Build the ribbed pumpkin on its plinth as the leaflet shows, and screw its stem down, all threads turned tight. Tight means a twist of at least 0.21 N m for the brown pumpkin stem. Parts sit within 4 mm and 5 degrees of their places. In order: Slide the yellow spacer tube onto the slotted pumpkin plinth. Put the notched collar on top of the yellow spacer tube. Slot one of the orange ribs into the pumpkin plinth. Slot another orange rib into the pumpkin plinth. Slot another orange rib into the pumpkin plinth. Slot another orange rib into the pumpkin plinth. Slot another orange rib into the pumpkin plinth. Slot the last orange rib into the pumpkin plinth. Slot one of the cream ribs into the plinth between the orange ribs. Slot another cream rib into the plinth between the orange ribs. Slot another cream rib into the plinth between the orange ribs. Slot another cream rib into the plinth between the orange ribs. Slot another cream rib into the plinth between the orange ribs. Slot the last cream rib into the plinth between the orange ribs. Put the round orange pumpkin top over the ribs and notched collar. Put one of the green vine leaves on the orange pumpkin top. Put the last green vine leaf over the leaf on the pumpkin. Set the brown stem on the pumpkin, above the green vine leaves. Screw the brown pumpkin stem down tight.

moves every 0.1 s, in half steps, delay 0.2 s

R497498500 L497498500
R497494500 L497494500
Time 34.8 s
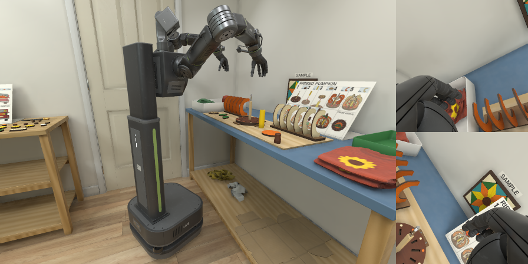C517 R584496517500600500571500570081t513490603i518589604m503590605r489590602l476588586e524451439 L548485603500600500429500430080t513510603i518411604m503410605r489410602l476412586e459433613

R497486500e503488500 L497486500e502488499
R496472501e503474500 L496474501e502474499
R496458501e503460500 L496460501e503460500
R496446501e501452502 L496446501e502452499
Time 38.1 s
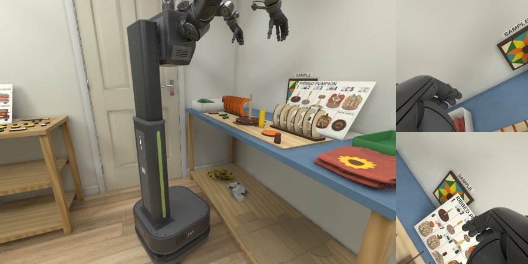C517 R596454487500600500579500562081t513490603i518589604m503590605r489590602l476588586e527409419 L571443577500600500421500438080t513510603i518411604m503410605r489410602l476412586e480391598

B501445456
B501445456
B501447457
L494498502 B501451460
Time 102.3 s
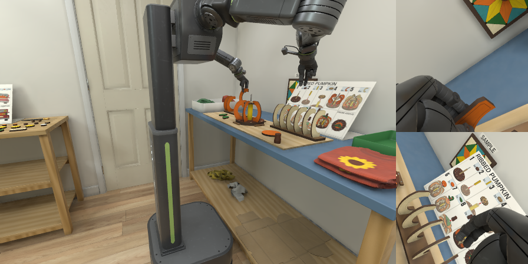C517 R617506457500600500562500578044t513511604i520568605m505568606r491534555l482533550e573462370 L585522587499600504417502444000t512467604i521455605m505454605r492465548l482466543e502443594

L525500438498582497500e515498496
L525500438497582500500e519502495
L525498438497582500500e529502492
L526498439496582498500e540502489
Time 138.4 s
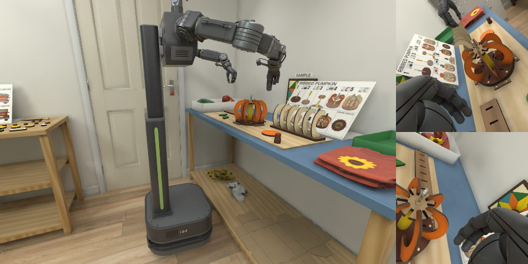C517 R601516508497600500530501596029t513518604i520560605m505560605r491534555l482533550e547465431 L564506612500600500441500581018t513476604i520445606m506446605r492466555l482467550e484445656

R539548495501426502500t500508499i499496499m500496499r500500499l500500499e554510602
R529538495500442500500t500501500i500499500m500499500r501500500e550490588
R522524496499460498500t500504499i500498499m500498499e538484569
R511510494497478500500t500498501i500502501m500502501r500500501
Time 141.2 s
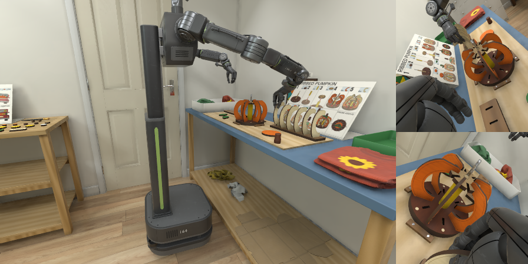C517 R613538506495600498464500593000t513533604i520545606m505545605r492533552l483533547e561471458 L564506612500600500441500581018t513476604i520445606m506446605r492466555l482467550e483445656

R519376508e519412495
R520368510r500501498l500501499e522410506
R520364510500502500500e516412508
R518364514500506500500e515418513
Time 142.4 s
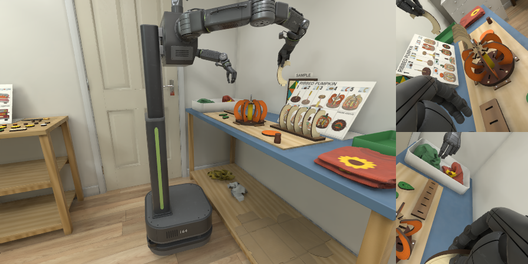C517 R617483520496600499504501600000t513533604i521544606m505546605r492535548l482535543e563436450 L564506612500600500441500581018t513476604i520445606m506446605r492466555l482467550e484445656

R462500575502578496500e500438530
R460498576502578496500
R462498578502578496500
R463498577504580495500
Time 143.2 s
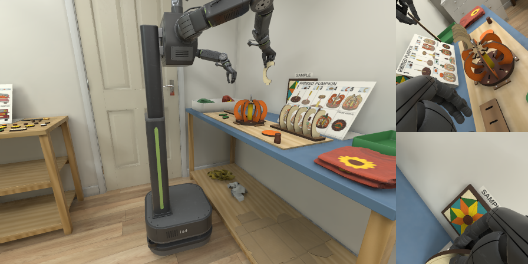C517 R606483548502600501584498553000t512533604i520545606m505546605r491536547l482535542e564419464 L564506612500600500441500581018t513476604i520445606m506446605r492466555l482467550e484445656

R459538567499574496500e492502646
R454570558498568497500e495542633
R455600537499550498500
R462618517499532498500
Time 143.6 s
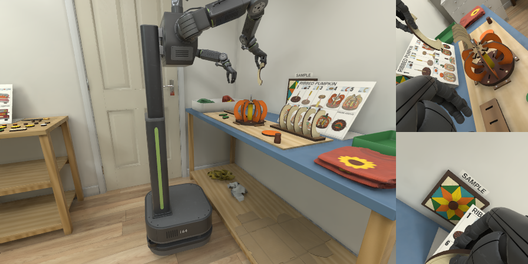C517 R600485561504600499600496509000t512533604i520545606m505546605r491536547l482535542e565416488 L564506612500600500441500581018t513476604i520445606m506446605r492466555l482467550e484445656

R468628497
R471630489500506500500e505580532
R472626486e501574527
R473618488e498574524
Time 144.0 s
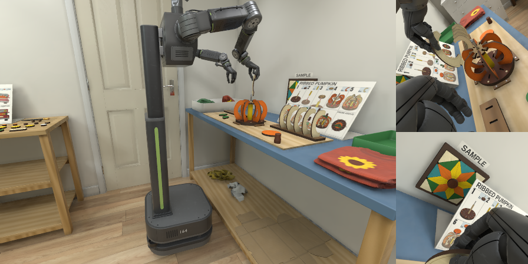C517 R594505566505600497599495485000t512533604i520545606m505546605r491536547l482535542e565428502 L564507613500600500441500581018t513476604i520445606m506446605r492466555l482467550e484445656

R477592490e496560518
R484562492e495540514
R492532493e498524507
Rt507535478i495479489
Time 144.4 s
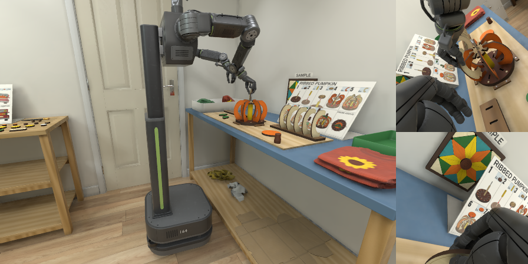C517 R589526565504600497599495484000t512533604i520545606m505546605r491536547l482535542e565441506 L564506613500600500441500581018t513476604i520445606m506446605r492466555l482467550e484445656

hold
hold
hold
hold
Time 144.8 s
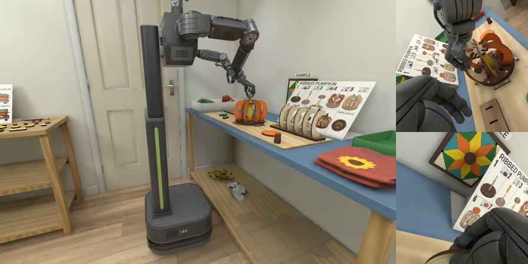C517 R588530564505600497599495484000t513533604i520545606m505546605r491536547l482535542e565444507 L564506612500600500441500581018t513476604i520445606m506446605r492466555l482467550e483445656

hold
R496508485502504496500
R495520471504508495500
R494528466
R494528469503506498500
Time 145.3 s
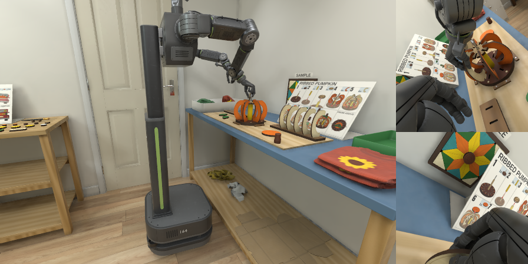C517 R588531563506600497598494483000t513533604i520545606m505546605r491536547l482535542e565444507 L564507613500600500441500581018t513476604i520445606m506446605r492466555l482467550e483445656

R495520481
hold
hold
hold
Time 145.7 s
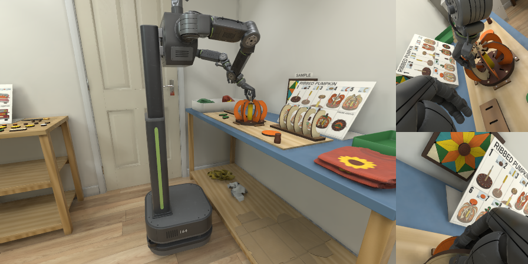C517 R588536559507600499598493480000t513533604i520545606m505546605r491536547l482535542e566447504 L564506612500600500441500581018t513476604i520445606m506446605r492466555l482467550e484445656

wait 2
R499498496
hold
R499500496
R499506496499498498500
R499514496
R499516498
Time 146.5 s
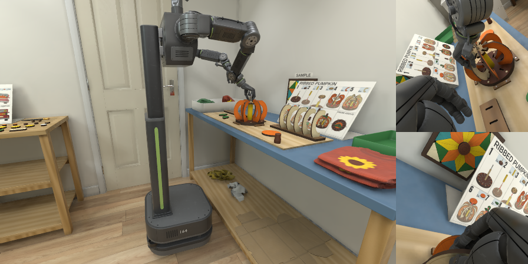C517 R588536559507600499598493479000t513533604i520545606m505546605r491536547l482535542e566447504 L564507612500600500441500581018t513476604i520445606m506446605r492466555l482467550e484445656

R499510498500500500500
hold
hold
hold
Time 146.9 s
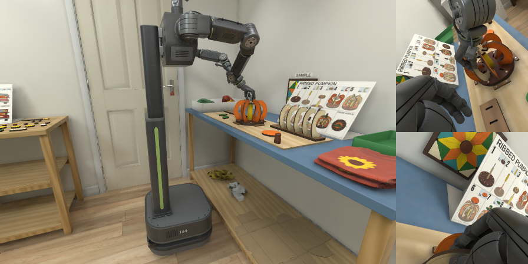C517 R588538559508600498598492480000t513533604i520545606m505546605r491536547l482535542e566449505 L564507613500600500441500581018t513476604i520445606m506446605r492466555l482467550e483445656

R497500492504500499500
R497502490509500498500
R498502484512500499500e507500482
R498504484512500499500t505528485i496483492m499487492e505498486
R499504488t501510497i499494498m500495498e503504488
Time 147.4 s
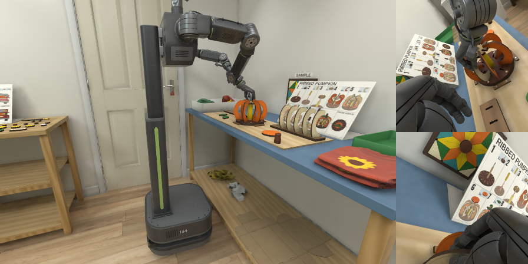C517 R588539558508600500598492480000t513533604i520545606m505546605r491536547l482535542e566449504 L564507613500600500441500581018t513476604i520445606m506446605r492466555l482467550e483445656

Rt500499500i500501500m500501500e501512492
R499504496t500499500i500501500m499501500
Rt500499500i500502500m499502500
Rt500498500i499502500m499502500
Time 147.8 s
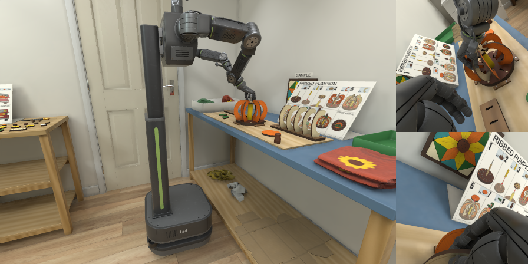C517 R588539557509599505598493480002t513532605i520546606m506546606r491536547l482535542e567449501 L564506612500600500441500581018t513476604i520445606m506446605r492466555l482467550e484445656

Rt500495499i500507499m499506499r500499501l500499501
Rt500495500i499506499m500507499r500498503l501498502
R499498496t500497500i500504499m500507499r500499505l500499503
R498484494m500507500r500499505l501499505
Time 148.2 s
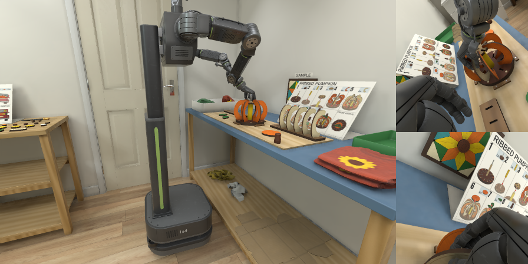C517 R588540557509599505598492480007t513529604i520549606m505549605r491536547l482535542e567450501 L563507613500600500441500581018t513476604i520445606m506446605r492466555l482467550e484445656

R499468493m500506501r500500504l500499504
R498438491501496502500l500500503
R497410490500492500500t500497500i500503500m500505501r500500502l500500501e509434470 Le503500500
R499384488498482501500m500501500r500500502l500500501e508412455
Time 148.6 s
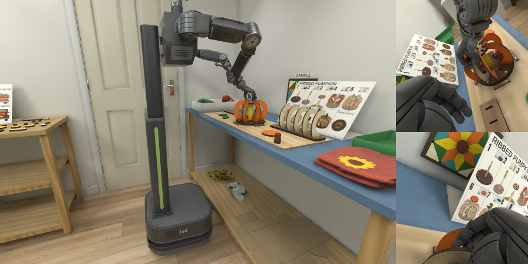C517 R587537556509599505598492480016t513526604i520553605m505555604r491534552l482533547e567448500 L564507613500600500441500581018t513476604i520445606m506446605r492466555l482467550e484445656

R502372483497472502500m500498500e503398445
R512374470494456502500
R522390453494442502500r500500501l501500501
R531426433491432502500e493458361
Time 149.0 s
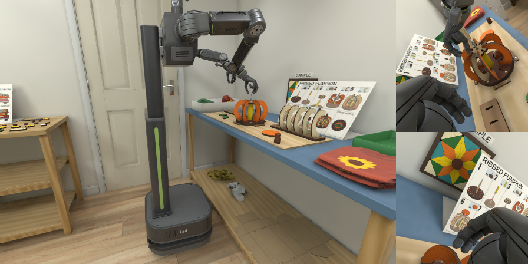C517 R588519555508600505599493489021t513523604i520556605m505558605r491534555l482533549e569434492 L564506612500600500441500581018t513476604i520445606m506446605r492466555l482467550e484444656

R539460419491424502500e488500345 Le502506499
R541484413490422500500e481526345
R543494408492420499500e470536354
R541498410490420497500e463536371
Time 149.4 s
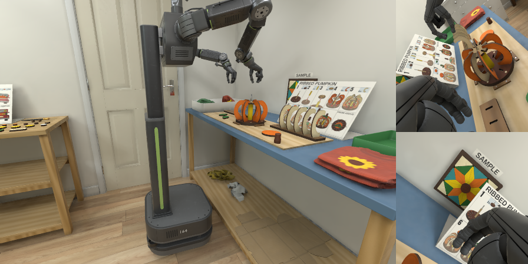C517 R592504545505600503596495528020t513523604i520556605m505556605r491534555l482533550e567424470 L564506612500600500441500581018t513476604i520445606m506446605r492466555l482467550e484445656

R541500410492420496500e461532394
R541504413494422495500e463528417
R542508414495424494500e469530438
R542518417495424491500e474552447
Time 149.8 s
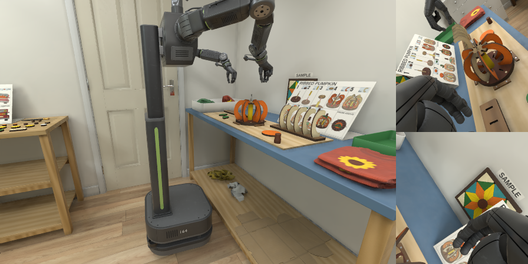C517 R600504529505600499571498571020t513523604i520556605m505556605r491534556l482533550e561430446 L564506612500600500441500581018t513476604i520445606m506446605r492466555l482467550e484445656

R540530418495424491500
R539552417495422491500
R537572418497420490500
R534584423500420490500
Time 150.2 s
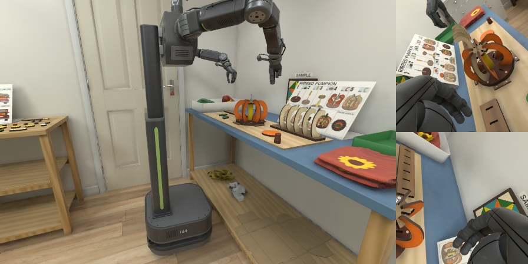C517 R607507514509600498531499595020t513523604i520556605m505556605r491534556l482533550e556438436 L564506612500600500441500581018t513476604i520445606m506446605r492466555l482467550e484445656

R532590427500424490500
R525576440501438492500
R515556458502456493500
R507530477501476494500
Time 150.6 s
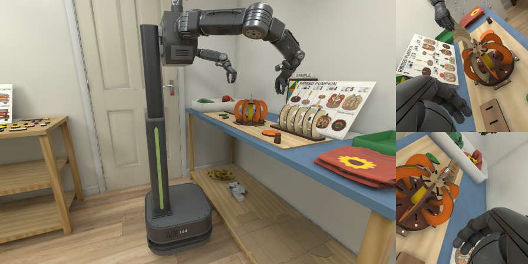C517 R614521499514599503484500599020t513523604i520556605m505556605r491534556l482533550e556452438 L564506612500600500441500581018t513476604i520445606m506446605r492466555l482467550e484444656

hold
R499502496
hold
hold
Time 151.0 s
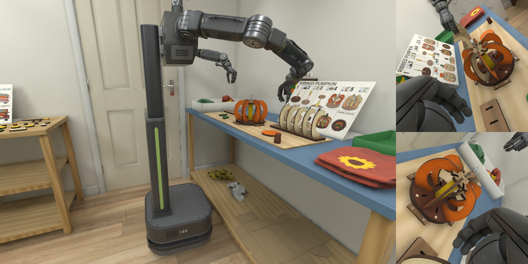C517 R617529494516598507465499594020t513523604i520556605m505556605r491534556l482533550e558458442 L564506612500600500441500581018t513476604i520445606m506446605r492466555l482467550e484444656

R498512501
R498526501
R497542502
R496552501498498501500t500502500i500498500m500498500e508526527
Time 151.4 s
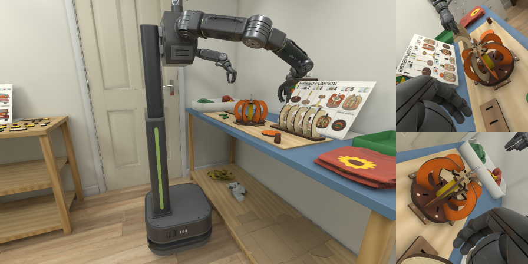C517 R617530494516598507465500594020t513523604i520556605m505556605r491534556l482533550e558458442 L564506612500600500441500581018t513476604i520445606m506446605r492466555l482467550e484444656

R496550501t500505500i500496500m500495500e508524527
R497542500i500496500
R497526500499500498500t500504500i500496500m500495500
Rt500504500i500496500m500495500
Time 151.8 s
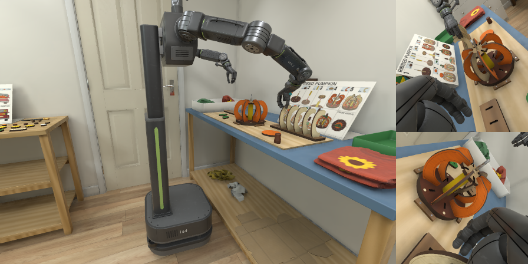C517 R617538494516599506464500593017t513525604i520554605m505554605r491534556l482533550e559462446 L564507612500600500441500581018t513476604i520445606m506446605r492466555l482467550e484445656

Rt500504500i500496500m500495500
Rt500504500i500495500m500495500
Rt500504500i500495500m500495500
Rt500499500i500495500m500500499
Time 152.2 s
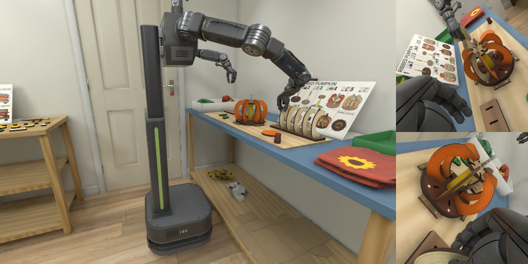C517 R617542494516598506464500593006t513530604i520549605m505548605r491534556l482533550e559464447 L564506612500600500441500581018t513476604i520445606m506446605r492466555l482467550e483445656

Rt500502499i500499499m500499499
R497496500t502517493i498494497m499493496r500500499l500500499
R497488500t504531485i497488494m499486493r500500497l500500498
R497476500t506538477i496483491m499482489
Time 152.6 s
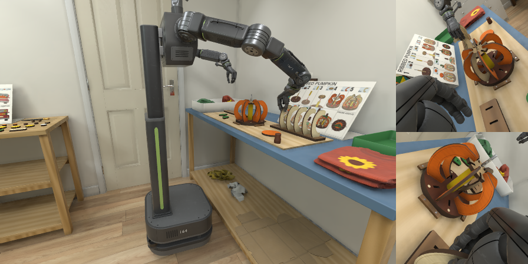C517 R617542494516598506464500593004t513529605i520545606m505546605r491534556l482533550e559464447 L564506612500600500441500581018t513476604i520445606m506446605r492466555l482467550e484445656

R497456500t505536478i496482491m499482489l501500498
R497438500r500500498l501500498
R495410496i495482491r500500498
R491388495r500500498l500500498e492442463
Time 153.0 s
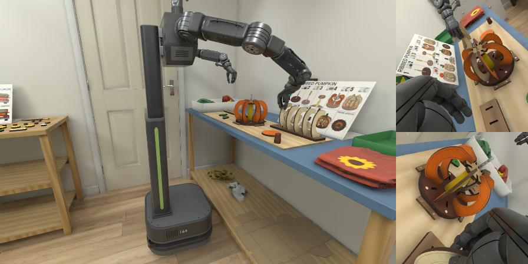C517 R617538494517598506464501593000t513533604i521546605m505545605r491534553l482533548e559462446 L564506612500600500441500581018t513476604i520445606m506446605r492466555l482467550e484445656

R488372491e488434461
R485366491t505534479r500500498l500500498e483436462
R484362492501502502500e485442468
R479362499501504502500e484444469
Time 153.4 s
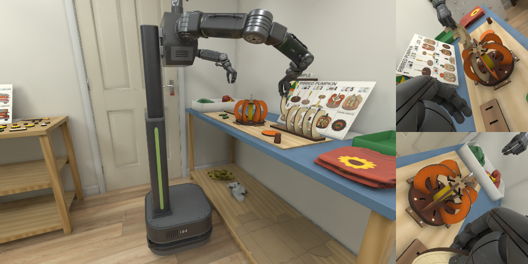C517 R616520493517598506464501593000t513533604i521546605m505545605r492534551l482533546e557452438 L564506612500600500441500581018t513476604i520445606m506446605r492466555l482467550e484445656

R468368515501510502500t504534479r500501498l500501499
R453382534501520502500
R434408559503532500500
R419438578503542498500
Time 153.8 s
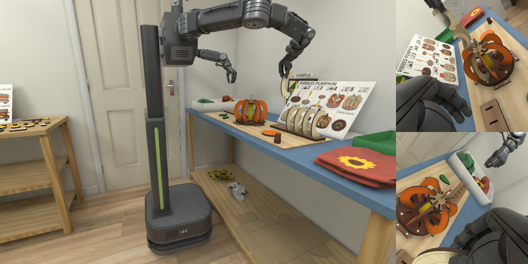C517 R613496493517598506467501594000t514533604i521546605m505545605r492534549l482533544e553442432 L564506612500600500441500581018t513476604i520445606m506446605r492466555l482467550e484445656

R411468594503548498500
R407486602503550498500e497474500
R405496606506550498500e512468519
R403498606506550498500e527468538
